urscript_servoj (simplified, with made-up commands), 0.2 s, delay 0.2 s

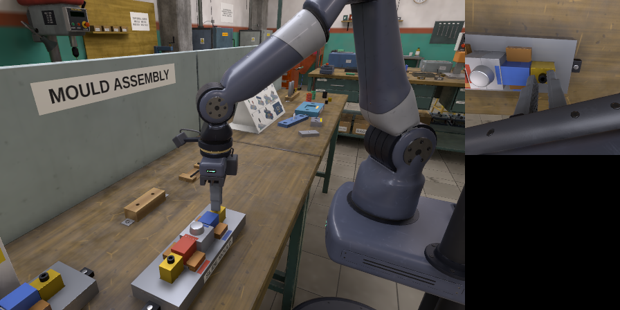R joints -35 32 94 0 54 15, 403 245 79, 0 0 -100, 35 -94 0, 16. Torso joints 524. Base. Camera 147 692 423, 40 -82 -41, -90 -44 1
servoj([-0.6195, 0.5533, 1.6465, -0.0002, 0.9402, 0.2626])
rq_move(219)
set_torso([0.524])
set_base([0.000, 0.000, 0.0000])

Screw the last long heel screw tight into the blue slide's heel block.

servoj([-0.6194, 0.5551, 1.6447, -0.0005, 0.9416, -0.6952])
set_base([0.000, 0.000, 0.0002])
